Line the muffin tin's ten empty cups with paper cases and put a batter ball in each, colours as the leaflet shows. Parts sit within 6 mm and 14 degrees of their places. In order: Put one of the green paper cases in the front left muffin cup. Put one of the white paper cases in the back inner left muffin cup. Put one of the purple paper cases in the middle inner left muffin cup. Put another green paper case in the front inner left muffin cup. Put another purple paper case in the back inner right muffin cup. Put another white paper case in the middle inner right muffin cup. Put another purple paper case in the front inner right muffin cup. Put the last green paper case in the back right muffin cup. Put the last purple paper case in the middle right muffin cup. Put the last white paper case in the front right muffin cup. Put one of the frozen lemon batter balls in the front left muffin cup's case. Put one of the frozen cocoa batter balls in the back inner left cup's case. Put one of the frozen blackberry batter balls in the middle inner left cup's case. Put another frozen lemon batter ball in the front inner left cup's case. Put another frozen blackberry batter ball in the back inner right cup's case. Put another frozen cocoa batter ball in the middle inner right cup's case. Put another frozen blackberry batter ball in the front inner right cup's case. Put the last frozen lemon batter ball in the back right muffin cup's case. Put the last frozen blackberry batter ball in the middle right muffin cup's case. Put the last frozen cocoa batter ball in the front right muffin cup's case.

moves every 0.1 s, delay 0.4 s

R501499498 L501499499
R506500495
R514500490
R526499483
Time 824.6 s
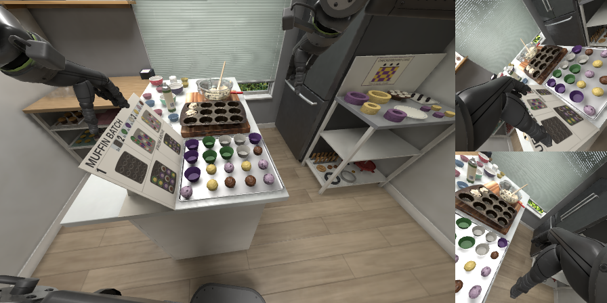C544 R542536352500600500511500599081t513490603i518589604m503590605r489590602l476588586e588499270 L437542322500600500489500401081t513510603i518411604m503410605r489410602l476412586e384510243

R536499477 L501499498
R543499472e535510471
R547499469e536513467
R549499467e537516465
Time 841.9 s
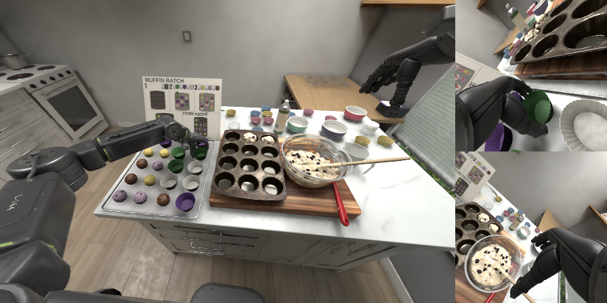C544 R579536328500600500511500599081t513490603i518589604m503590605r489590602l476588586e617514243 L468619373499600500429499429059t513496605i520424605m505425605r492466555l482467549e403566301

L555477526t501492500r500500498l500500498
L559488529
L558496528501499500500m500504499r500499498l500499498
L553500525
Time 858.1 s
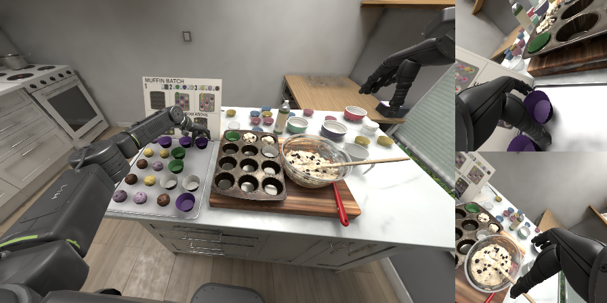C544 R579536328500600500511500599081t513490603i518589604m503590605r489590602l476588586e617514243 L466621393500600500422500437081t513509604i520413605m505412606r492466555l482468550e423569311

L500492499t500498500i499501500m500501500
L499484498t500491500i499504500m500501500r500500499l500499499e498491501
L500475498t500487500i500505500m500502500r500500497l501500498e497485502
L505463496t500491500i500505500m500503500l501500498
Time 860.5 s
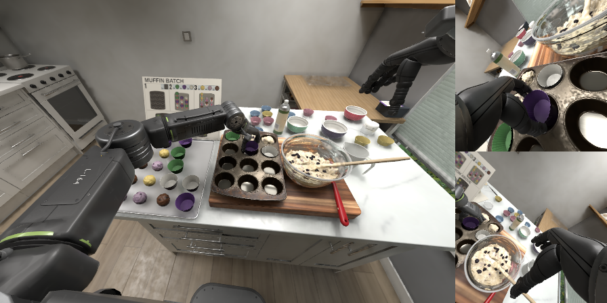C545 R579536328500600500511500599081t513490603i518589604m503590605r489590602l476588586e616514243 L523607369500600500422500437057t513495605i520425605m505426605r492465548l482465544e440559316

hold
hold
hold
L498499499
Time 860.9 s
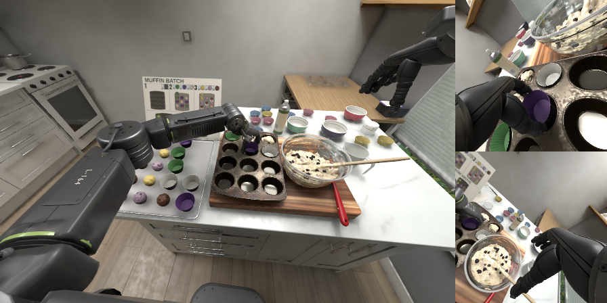C544 R579536328500600500511500599081t513490603i518589604m503590605r489590602l476588586e616514243 L523608369500600501422500437057t513495605i520425605m505426605r492465548l482465544e440559316

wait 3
L498503499t500496500i500502500m500501500
L497506499t499500500i500501500m500501500
L497506499t500501500i500499500m500499500
L498504499t500502500i500498500m500498500
Lt500502500i500497500m500497500
L499498499t500503500i500497500m500497500
L499493499t500508500i500492500m500492500r500500502l500501502
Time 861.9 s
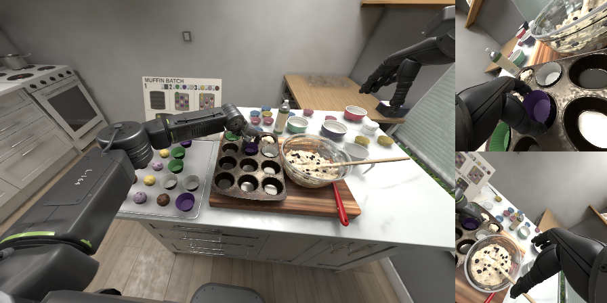C544 R579536328500600500511500599081t513490603i518589604m503590605r489590602l476588586e616514243 L523609369500600501422500437058t513496605i520425605m505425605r492465548l482465544e440560316

L497488499t500510499m500490500r500501504l500501503
L490486500r500501503
L479486500i500497500l501502503
L464489501500501500500r500500502e472495496
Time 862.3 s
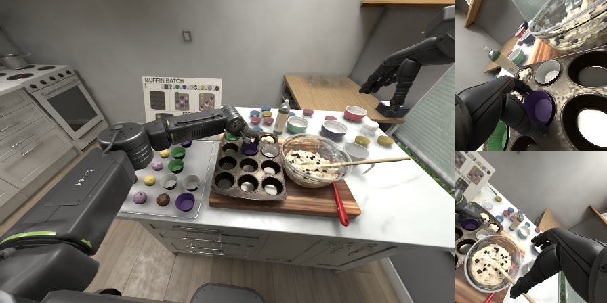C544 R579536328500600500511500599081t513490603i518589604m503590605r489590602l476588586e616514243 L522610369500600501422500437064t512498605i520422605m505423605r492465548l482465544e440560316

L451492502500502500500l501501502e464496494
L442496503499503500500e458499490
L436498504499503500500r500500502e456502487
L434499504499503500500l500499501e456503484
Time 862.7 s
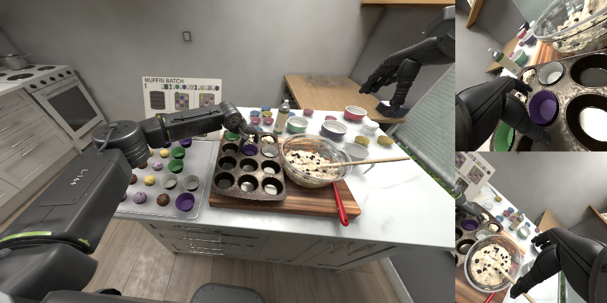C544 R579536328500600500511500599081t513490603i518589604m503590605r489590602l476588586e616514243 L520606369500600501422500437081t512508604i520414605m505413605r492466552l482467547e437559316

L433499504500503500500e457501482
L433500504500503500500
L433499504499504500500l500500501
L433499504
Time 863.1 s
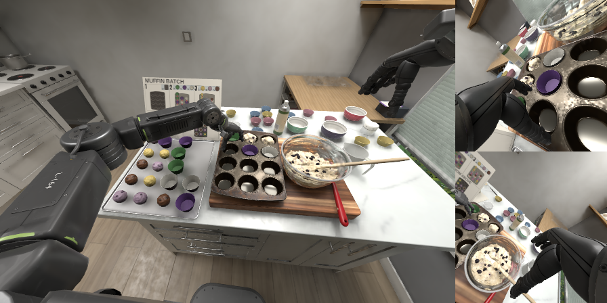C544 R579536328500600500511500599081t513490603i518589604m503590605r489590602l476588586e617514243 L502605371500600501421500439081t512508604i520413605m505413605r492466554l483468549e423558312

L433500504499503500500
L434502504500503501500
L435506503500503501500e479503483
L442513503500503501500e485504487
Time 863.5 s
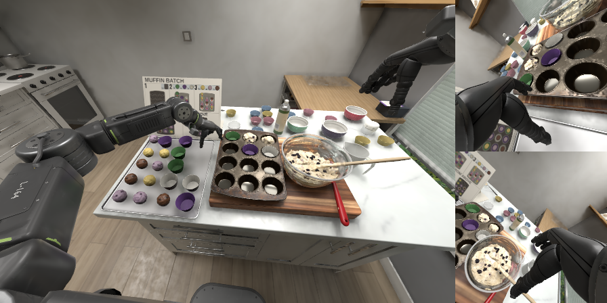C544 R579536328500600500511500599081t513490603i518589604m503590605r489590602l476588586e617514243 L479604373500600500418500442081t512508604i520413605m505413605r492466555l482467550e408558306

L451520502500503500500
L465525501
L479526500
L490520500
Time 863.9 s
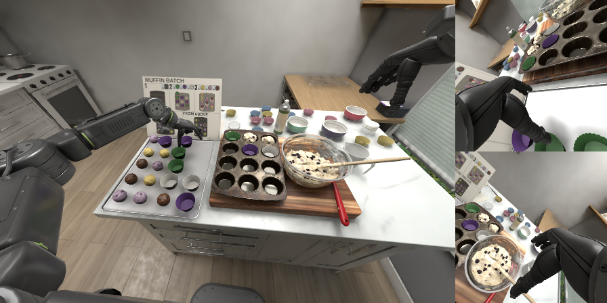C544 R579536328500600500511500599081t513490603i518589604m503590605r489590602l476588586e617514243 L456605374500600500416500446081t512508604i520413605m505413605r492466555l482467550e399560299

L497512500
L500506499
hold
hold
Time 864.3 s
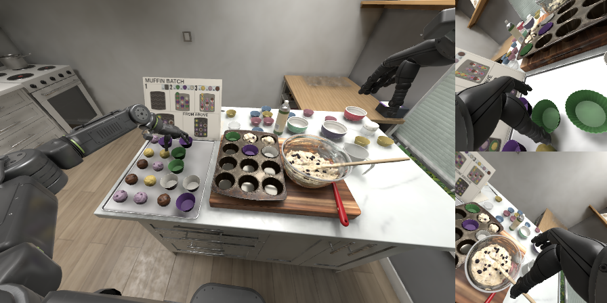C544 R579536328500600500511500599081t513490603i518589604m503590605r489590602l476588586e617514243 L443613375500600500415500448081t512508604i520413605m505413605r492466555l482467550e396564296

hold
hold
hold
L501499499
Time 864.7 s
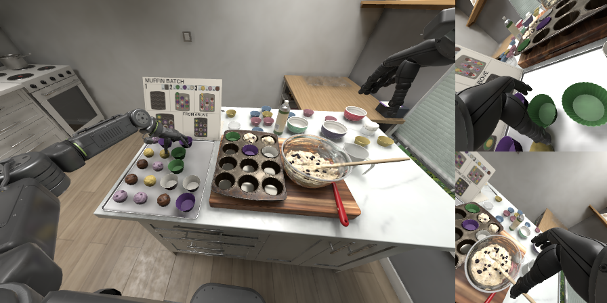C544 R579536328500600500511500599081t513490603i518589604m503590605r489590602l476588586e617514243 L442617375500600500415500448081t512508604i520413605m505413605r492466555l482467550e396565296

hold
L501499499
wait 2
L501506499
L501513499
L501514499
L500510499
hold
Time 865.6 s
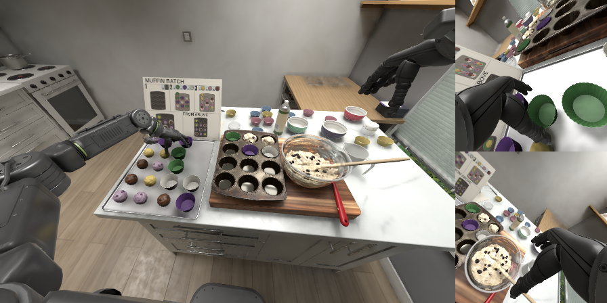C544 R579536328500600500511500599081t513490603i518589604m503590605r489590602l476588586e617514243 L442617375500600500415500448081t512508604i520413605m505413605r492466555l482467550e396565296

L500501499
hold
hold
L500500499500502500500t500491501i499506500m500506500
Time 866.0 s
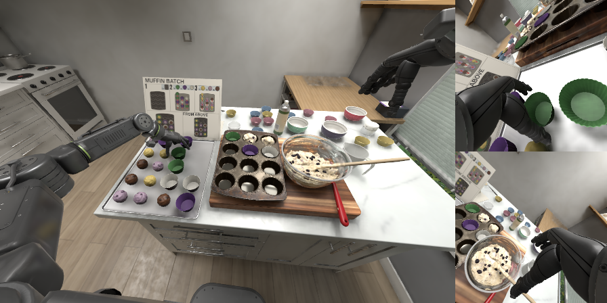C544 R579536328500600500511500599081t513490603i518589604m503590605r489590602l476588586e617514243 L442621375500600500415500448081t512508604i520413605m505413605r492466555l482467550e397567296

L500500499500503500500t500485501i499511500m500512500
Li500512500m500512500
Lt500496500i500504500m500505500
L500497498t500501500i501500500m500501500
L500493498t501494500i500502500m500502500l500500499
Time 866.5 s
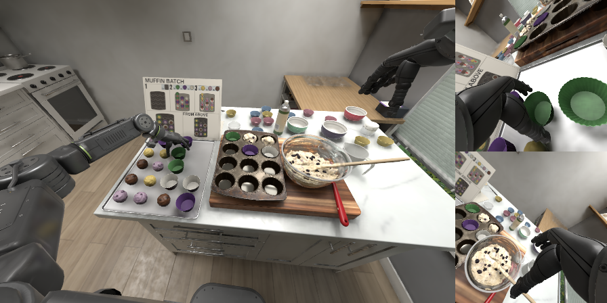C544 R579536328500600500511500599081t513490603i518589604m503590605r489590602l476588586e617514243 L443622376500600500414500449075t512504604i520417606m505416605r492466555l482467550e397567296

L500484498t501489500i500504500m500504500r500500498l500500498
L502476499i499505500
L508465499t500492500i499505501m500505500r500500497l501500498
L517458498l501500498e502482505
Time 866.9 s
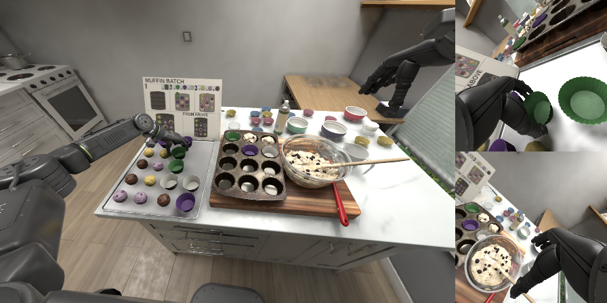C544 R579536328500600500511500599081t513490603i518589604m503590605r489590602l476588586e617514243 L443621375500600500413500450062t512498604i520423605m505424605r492466555l482467550e398568296

L532458497r500500498e507481509
L546464496t499492500i500505500r500500498l500500498e513483513
L557475495500499500500e519487517
L562485495
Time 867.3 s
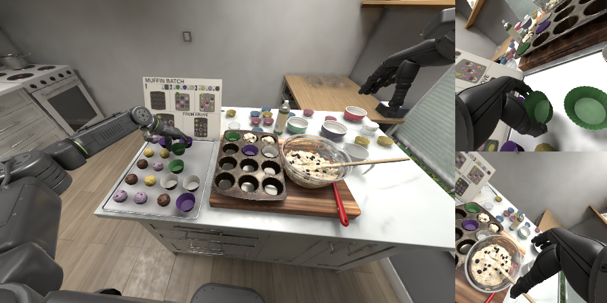C544 R579536328500600500511500599081t513490603i518589604m503590605r489590602l476588586e617514243 L444613375500600500413500450059t513495604i520424605m505424605r492466553l482467548e397565296

L565493495t500492500r500499498l500499499
L566497495
L566499495
L565502495500499500500
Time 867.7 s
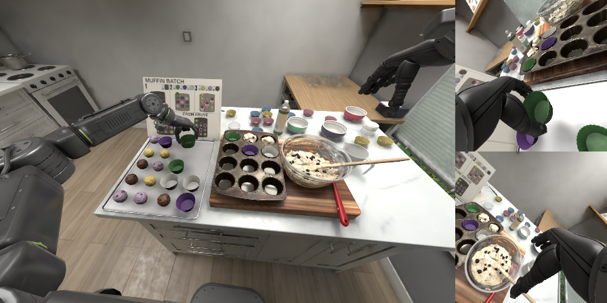C544 R579536328500600500511500599081t513490603i518589604m503590605r489590602l476588586e617514244 L460601375500600500414500449058t512495604i520424605m505425605r492466551l482467546e400559300

L560506495t501492500r499499499l500499499e539500518
L553510495e535501514
L540515496e527504509
L527518497
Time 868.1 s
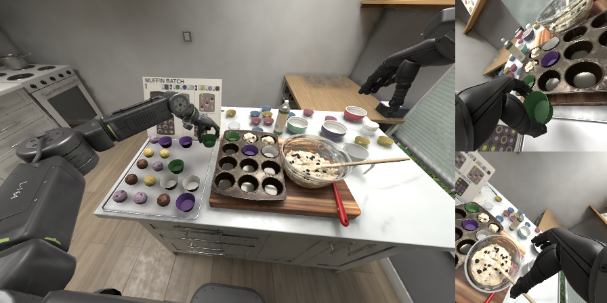C544 R579536328500600500511500599081t513490603i518589604m503590605r489590602l476588586e617514243 L482601373499600500414499449058t512495604i520424605m505425605r492466549l482466545e410558307

L514516498
L505511498
L501506498
hold
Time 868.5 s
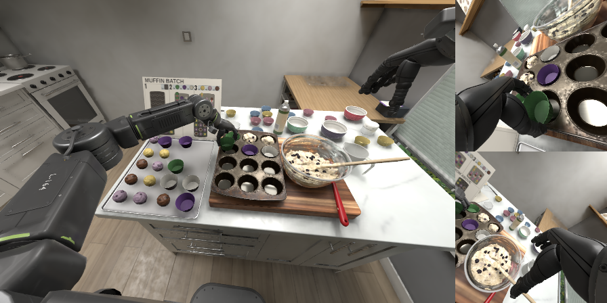C544 R579536328500600500511500599081t513490603i518589604m503590605r489590602l476588586e616514243 L499604372499600499414499448058t512495604i520424605m505425605r491465548l482465544e422558312

L499500499
hold
hold
hold
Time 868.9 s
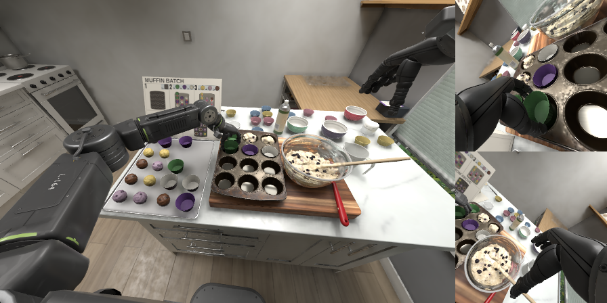C544 R579536328500600500511500599081t513490603i518589604m503590605r489590602l476588586e617514243 L502608372499600500414499448058t512495604i520424605m505425605r491465548l482465544e425560313

hold
L498499499
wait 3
L499503498t500494500i499503500m500503500
L498506498t500498500i500501500m500501500
L498507498t500501500i500499500m500499500
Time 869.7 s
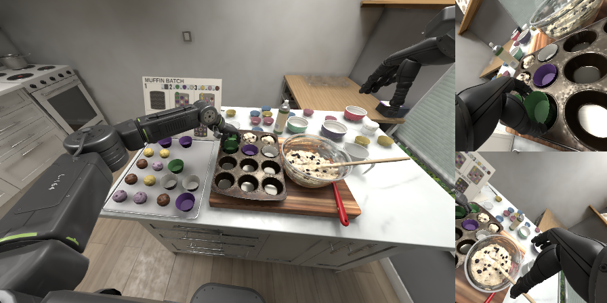C544 R579536328500600500511500599081t513490603i518589604m503590605r489590602l476588586e617514243 L502608372499600500414499448058t512495604i520424605m505425605r491465548l482465544e425560313

Lt500501500i500499500m500499500
Lt500502500i500498500m500498500
L500498499t500502500i500497500m500497500
L500493498t500506500i500495500m500494500r500500501l500500501
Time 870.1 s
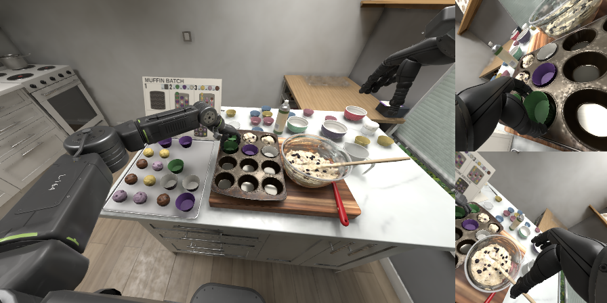C544 R579536328500600500511500599081t513490603i518589604m503590605r489590602l476588586e617514243 L502610372499600500414499448060t512496604i520424605m505424605r491465548l482465544e425561313

L499488497t500511499i500490499m500490500l500500502
L494486491i500493500r500501505l500500503
L488486483l501502504
L479489471499500499500r500500503
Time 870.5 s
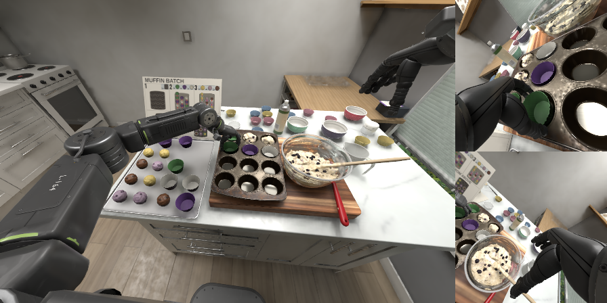C544 R579536328500600500511500599081t513490603i518589604m503590605r489590602l476588586e617514243 L502610372499600500414499448065t512499604i520421605m505422605r491465548l482465544e425561313

L471493460r500500502l500500501e458494482
L465496451498500498500r500500502l500500502e452496476
L462498446497500498500e450496471
L461499444497500498500l500500501
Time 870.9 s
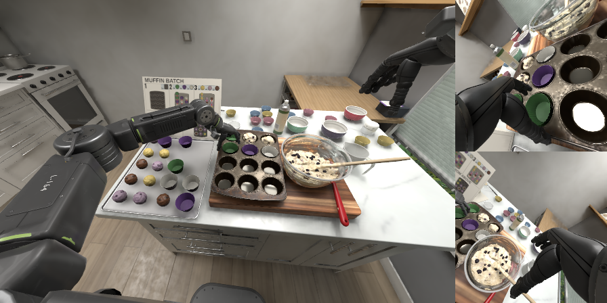C545 R579536328500600500511500599081t513490603i518589604m503590605r489590602l476588586e616514243 L499606368499600500414499448081t512509603i520413605m505413605r491466553l482467548e422559312

L462500444497500498500
L462500444496500499500
L462500443496500499500l501500500
L461502443496500499500
